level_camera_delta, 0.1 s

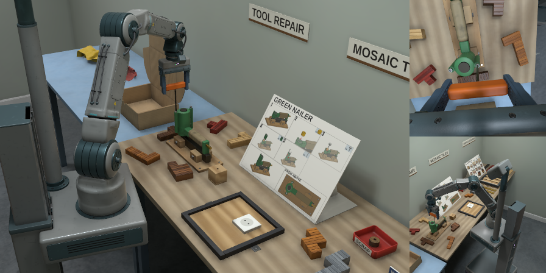R -113 719 1714, 0 100 -1, -89 0 -46, 83. Base. Camera 980, 0 48 88, 100 0 0

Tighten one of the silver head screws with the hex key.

R500493500500500500490 B500500500
